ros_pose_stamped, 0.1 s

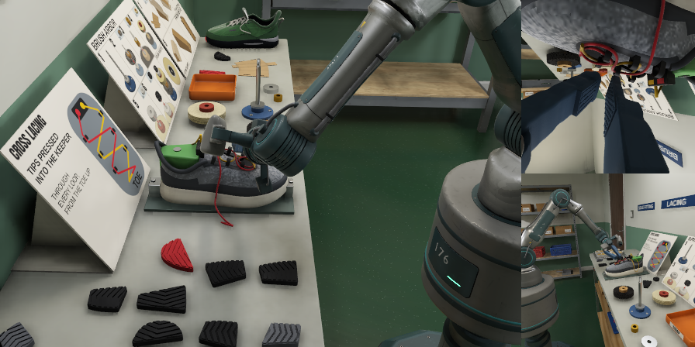R 568 -219 982, 1 -88 -47, 94 -16 31, 11. Base. Camera 849 650 1502, -29 -79 -54, -94 34 2
pose: {position: {x: 0.5681, y: -0.2185, z: 0.9820}, orientation: {x: 0.704, y: 0.491, z: -0.290, w: 0.424}}
gripper: {position: 0.0113}
base: {forward: 0.0000, left: 0.0000, turn_left: 0.000}

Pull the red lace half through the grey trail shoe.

idle: true
